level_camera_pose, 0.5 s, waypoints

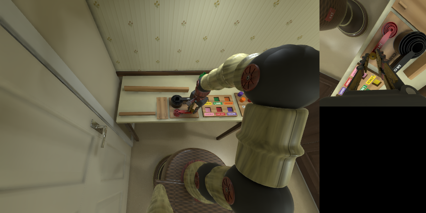R 225 788 385, 0 100 -1, -61 1 79, 23. Camera 860, 0 89 46, 100 0 0
R556697346500600499439501579023

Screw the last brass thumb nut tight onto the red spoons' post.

R557697347501600499441501581014
